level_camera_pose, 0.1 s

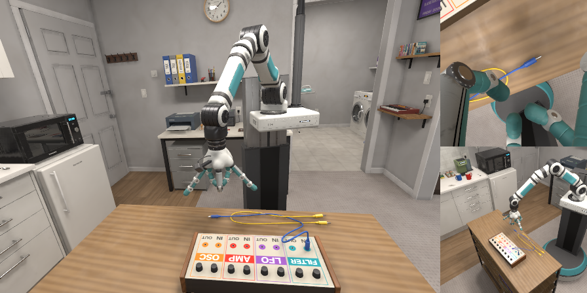R -26 369 628, 0 100 -1, -3 1 100, 25, tips 0 -21 133, 111 -36 131, 12 17 133, -12 17 132, -112 -36 130. Base. Camera 505, -2 33 95, 100 7 0
R494592407500600499497501600025t500500500i500500500m500500500r500500500l500500500 B500500500

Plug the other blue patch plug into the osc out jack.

R490598410500600500517500599025i502499498l498500498
